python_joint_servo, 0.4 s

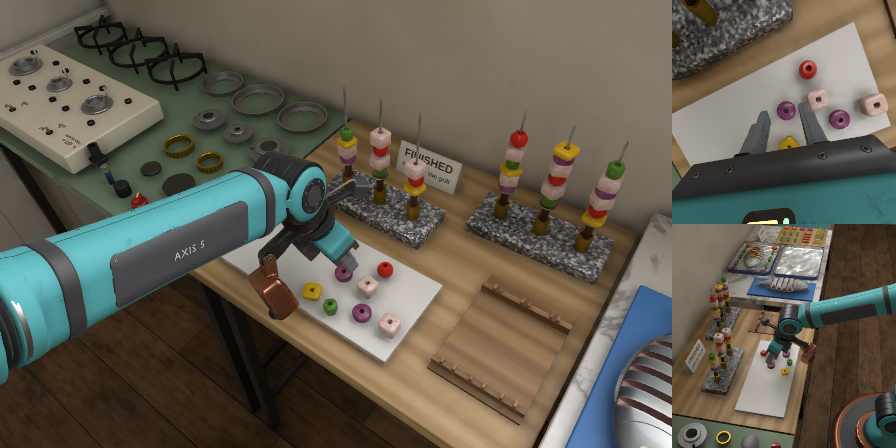R joints 3 -14 124 -7 49 -163, 571 -46 68, 34 -11 -93, -29 -96 0, 40. Camera 120 -371 737, 55 41 -73, 54 -84 -6
arm.servo_j([0.051, -0.240, 2.169, -0.118, 0.857, -2.838])
arm.gripper.move(0.040)

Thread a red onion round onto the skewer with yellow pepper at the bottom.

arm.servo_j([0.052, -0.231, 2.191, -0.121, 0.829, -2.833])
